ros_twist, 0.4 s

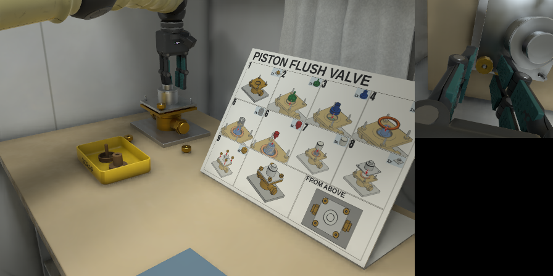R 903 280 124, 0 0 -100, -100 6 0, 30. Camera 332 -757 437, 51 77 -38, 83 -55 0

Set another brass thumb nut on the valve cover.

twist: {linear: {x: -0.022, y: -0.057, z: 0.093}, angular: {x: 0.00, y: 0.00, z: 0.93}}
gripper: {position: 0.040}
